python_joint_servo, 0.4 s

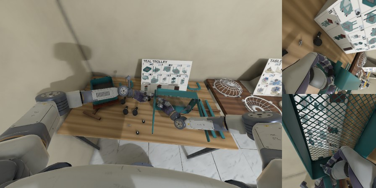R joints 62 41 -118 92 -80 -50 -72, 561 -81 145, 37 82 44, 81 -4 -59, 0, tips 18 40 124, 17 52 125, 6 45 63, -10 44 56, -22 42 51. L joints 64 35 -91 87 113 -22 93, 569 -38 159, -6 -100 1, -49 4 87, 17, tips 15 -33 123, 23 -65 125, 6 -63 124, -10 -40 62, -21 -39 56. Torso joints 691. Base. Head 5 49. Camera 127 6 679, 65 5 -76, 8 -100 0
right.servo_j([1.075, 0.718, -2.059, 1.608, -1.403, -0.874, -1.250])
right.gripper.move(0.000)
right.move_thumb(0.018, 0.040, 0.124)
right.move_index(0.017, 0.052, 0.125)
right.move_middle(0.006, 0.045, 0.063)
right.move_ring(-0.010, 0.044, 0.056)
right.move_little(-0.022, 0.042, 0.051)
left.servo_j([1.110, 0.605, -1.592, 1.519, 1.977, -0.375, 1.627])
left.gripper.move(0.017)
left.move_thumb(0.015, -0.033, 0.123)
left.move_index(0.023, -0.065, 0.125)
left.move_middle(0.006, -0.063, 0.124)
left.move_ring(-0.010, -0.040, 0.062)
left.move_little(-0.021, -0.039, 0.056)
torso.move(0.691)
base.move(0.000, 0.000, 0.000)
head.move(0.082, 0.859)

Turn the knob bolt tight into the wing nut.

right.servo_j([1.077, 0.718, -2.059, 1.612, -1.401, -0.872, -1.253])
right.move_thumb(0.021, 0.060, 0.116)
right.move_index(0.020, 0.033, 0.117)
right.move_middle(0.006, 0.046, 0.062)
right.move_ring(-0.010, 0.044, 0.055)
right.move_little(-0.022, 0.042, 0.050)
left.servo_j([1.212, 0.455, -1.600, 1.195, 2.342, -0.988, 1.954])
left.gripper.move(0.027)
left.move_thumb(0.015, -0.026, 0.125)
left.move_index(0.024, -0.068, 0.125)
left.move_middle(0.006, -0.067, 0.125)
left.move_ring(-0.010, -0.040, 0.066)
left.move_little(-0.021, -0.039, 0.059)
torso.move(0.689)
head.move(0.083, 0.859)
